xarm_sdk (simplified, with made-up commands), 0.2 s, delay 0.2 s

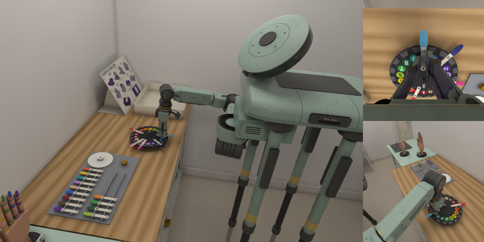R 555 -287 61, 4 0 -100, 2 100 0, 11. Base. Camera 358 928 853, 7 -86 -50, -99 -12 7
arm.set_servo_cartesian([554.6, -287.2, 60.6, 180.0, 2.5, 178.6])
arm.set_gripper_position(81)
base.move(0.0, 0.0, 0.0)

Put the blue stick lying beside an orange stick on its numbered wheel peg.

arm.set_servo_cartesian([554.3, -286.5, 57.6, 180.0, 2.5, 178.8])
arm.set_gripper_position(63)
base.move(-0.1, -0.2, 0.0)
